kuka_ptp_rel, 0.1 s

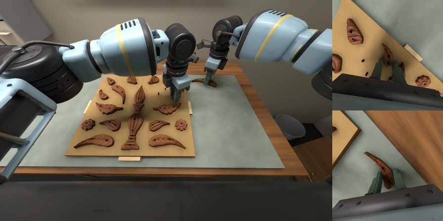R joints 131 25 -102 64 -80 84 -21, 654 -204 29, 0 1 -100, 85 -52 0, 30. L joints 125 5 -88 79 90 -92 10, 532 -35 42, 1 -1 -100, -89 -45 0, 25. Torso joints 296. Base. Head 0 55. Camera 218 0 386, 57 0 -82, 0 -100 0

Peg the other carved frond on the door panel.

R: PTP_REL {A1 0.02, A2 0.04, A3 -0.01, A4 0.13, A5 -0.02, A6 -0.01, A7 0.08}
R: GRIP(0.0)
L: PTP_REL {A1 0.10, A2 0.23, A3 0.21, A4 0.38, A5 0.00, A6 0.03, A7 0.14}
L: GRIP(0.0)
